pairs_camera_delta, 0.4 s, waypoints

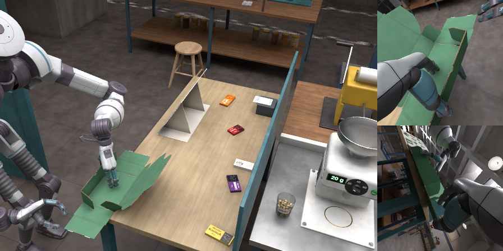R -573 417 1654, 87 49 4, 48 -87 10, 45, tips 21 25 153, 30 91 155, 6 91 154. L -407 240 1856, -15 64 75, -48 -71 51, 116, tips 23 6 152, 30 -130 153, 6 -130 155. Base. Camera 2135, 3 -80 -60

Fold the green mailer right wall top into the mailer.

R: position x=-10 y=+21 z=-3 rotation rx=-13.8 ry=-10.2 rz=-5.6 grip=+1 thumb thumb_x=+0 thumb_y=-1 thumb_z=+0 index index_x=+0 index_y=-1 index_z=+0 middle middle_x=+0 middle_y=+0 middle_z=+0 | L: position x=+1 y=+6 z=+7 rotation rx=+2.0 ry=-1.2 rz=+0.9 grip=+3 thumb thumb_x=-1 thumb_y=+1 thumb_z=+0 index index_x=+0 index_y=+0 index_z=+0 middle middle_x=-2 middle_y=-8 middle_z=-1 | base forward=+0 left=+0 turn_left=+0.0
